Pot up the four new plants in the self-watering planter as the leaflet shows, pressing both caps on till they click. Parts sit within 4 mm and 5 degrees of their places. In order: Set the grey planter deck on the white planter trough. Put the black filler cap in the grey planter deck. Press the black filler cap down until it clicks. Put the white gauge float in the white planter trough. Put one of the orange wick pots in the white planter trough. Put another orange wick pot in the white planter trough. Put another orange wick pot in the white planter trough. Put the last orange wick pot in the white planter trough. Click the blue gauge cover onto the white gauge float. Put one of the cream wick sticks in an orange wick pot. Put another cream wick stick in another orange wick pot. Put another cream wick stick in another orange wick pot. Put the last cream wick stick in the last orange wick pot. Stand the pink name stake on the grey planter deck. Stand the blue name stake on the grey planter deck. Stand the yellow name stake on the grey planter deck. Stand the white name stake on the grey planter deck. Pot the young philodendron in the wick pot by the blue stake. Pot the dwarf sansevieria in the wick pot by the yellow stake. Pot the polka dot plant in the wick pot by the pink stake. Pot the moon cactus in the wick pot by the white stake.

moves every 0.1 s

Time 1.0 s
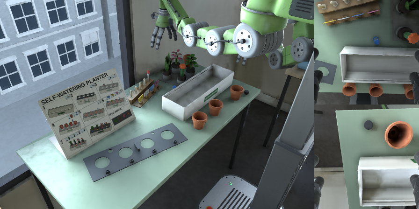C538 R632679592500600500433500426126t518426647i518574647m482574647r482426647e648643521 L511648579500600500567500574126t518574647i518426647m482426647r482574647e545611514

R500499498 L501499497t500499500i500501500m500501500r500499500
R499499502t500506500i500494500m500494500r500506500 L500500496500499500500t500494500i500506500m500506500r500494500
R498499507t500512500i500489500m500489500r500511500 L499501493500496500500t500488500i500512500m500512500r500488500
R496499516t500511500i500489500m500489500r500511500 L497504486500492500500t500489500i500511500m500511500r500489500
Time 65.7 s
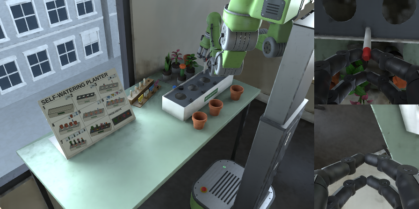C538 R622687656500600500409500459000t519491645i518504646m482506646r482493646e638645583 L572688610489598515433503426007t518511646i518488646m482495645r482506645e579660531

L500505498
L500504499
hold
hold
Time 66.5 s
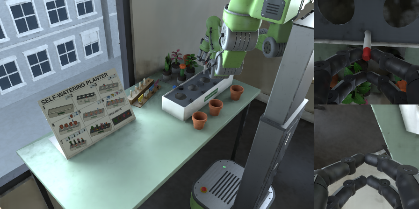C538 R622687656500600500409500459000t519491645i518504646m482506646r482493646e638645583 L572694610489598515433503426007t518511646i518488646m482495645r482506645e579662529

L500529499
L500529499
L500524498
L501517498
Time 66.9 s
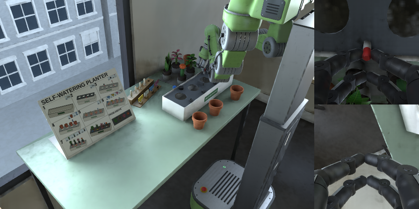C538 R622687656500600500409500459000t519491645i518504646m482506646r482493646e638645583 L572706610489598514433503426007t518511646i518488646m482495645r482506645e579665527

L501511498
L500505498
hold
L500499499
Li499512494
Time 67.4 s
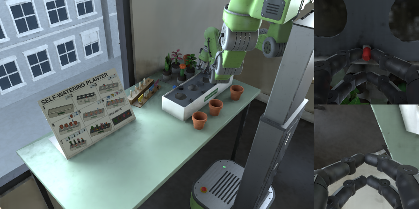C538 R622687656500600500409500459000t519491645i518504646m482506646r482493646e638645583 L572709610489598515433503426007t518511646i518488646m482495645r482506645e579666526

Li499512494
Li499512495
L500499498500500499500
hold
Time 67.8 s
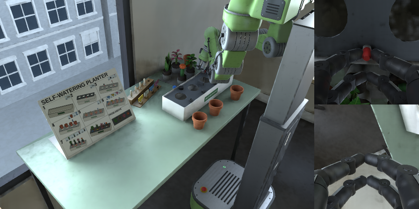C538 R622687656500600500409500459000t519491645i518504646m482506646r482493646e638645583 L572709610489598515433504426007t518511646i518488646m482495645r482506645e578666526

L500499498501500499500i499512495
Rm500496498 L501499498501500498500i499512495
Li499512495
L501500498500500498500i499512495
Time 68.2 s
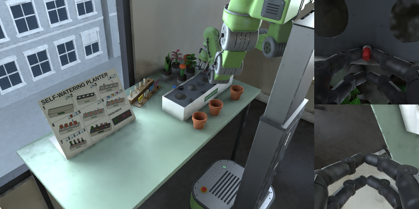C538 R622687656500600500409500459000t519491645i518504646m482506646r482493646e638645583 L573708610491598515433506426007t518511646i518488646m482495645r482506645e578666525

Ri500497499 L501500498500500497500i499512495
Li499512495
L501499498501500499500t500496499i499506498m500506498r500494498
Lt501500500i500501500m500501500r500499500
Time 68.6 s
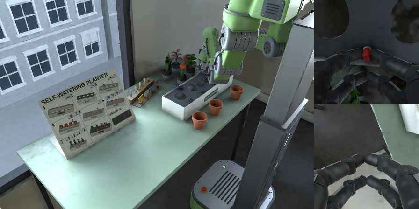C538 R622687656500600500409500459000t519491645i518504646m482506646r482493646e638645583 L573708609494599516434508426008t518511646i518488646m482494646r482506646e578667525

Lt500501500i500499500m500499500r500501500
Lt500501500i500498500m500499500r500501500
Lt500502499i500498499m500498499r500502499
Lt500503499i500497499m500497499r500503499
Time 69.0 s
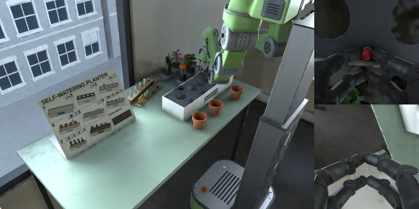C538 R622687656500600500409500459000t519491645i518504646m482506646r482493646e638645583 L573708609494599516434508426012t518514646i518486646m482493646r482508646e578667525

Lt500505500i500495500m500491500r500508500
Lt500503501i500497501m500491501r500508501
Lm500493501r500507501
hold
